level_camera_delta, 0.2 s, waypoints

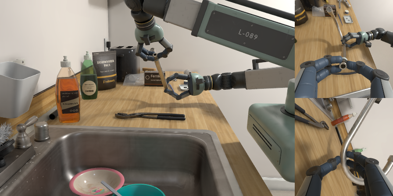R 80 238 1088, -99 9 -9, -11 -95 30, 9, tips 0 -14 144, 12 12 146, -12 12 146. L 32 108 959, 24 75 62, 96 -9 -27, 7, tips 0 13 129, 12 -11 131, -12 -11 131. Camera 1227, 0 25 97, 100 -1 0

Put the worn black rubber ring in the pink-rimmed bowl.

R500500500499500500491t500529484i500471484m500474486 L497489490500500500493t500490493i500511494m500511493
